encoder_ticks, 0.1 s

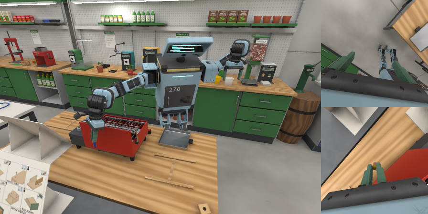R joints 98 52 -61 45 -121 94 -131, 570 -630 1070, 12 -22 -97, -88 -48 0, 13. L joints 8 122 39 122 -47 95 -133, 297 313 1258, 0 0 -100, 0 -100 0, 110. Torso joints 486. Base. Camera 1310 -429 1615, -87 18 -46, 21 98 0
3160,2642,1357,2558,667,3112,557,13,2145,3441,2493,3435,1518,3132,539,110,486,0,0,2048

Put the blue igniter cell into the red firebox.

3160,2644,1357,2564,667,3115,561,0,2147,3437,2491,3436,1516,3134,539,110,486,-12,-29,2011
